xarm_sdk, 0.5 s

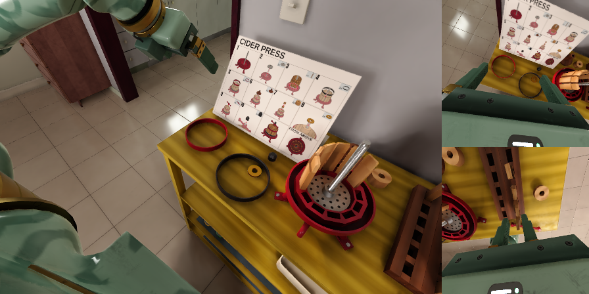R 489 -300 987, 0 1 -100, -8 -100 -1, 26. L 456 328 1131, 63 -1 -77, -1 -100 0, 110. Base. Camera 146 43 1331, 55 37 -75, 55 -83 0
right.set_servo_cartesian([488.7, -299.7, 987.0, -179.4, 0.2, -4.8])
right.set_gripper_position(203)
left.set_servo_cartesian([455.6, 328.2, 1131.4, 179.9, -39.4, -0.2])
left.set_gripper_position(850)
base.move(0.0, 0.0, 0.0)

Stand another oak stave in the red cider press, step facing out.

right.set_servo_cartesian([487.2, -303.3, 960.4, -179.4, 0.2, -9.0])
left.set_servo_cartesian([456.4, 329.0, 1130.8, 179.9, -39.4, -0.2])
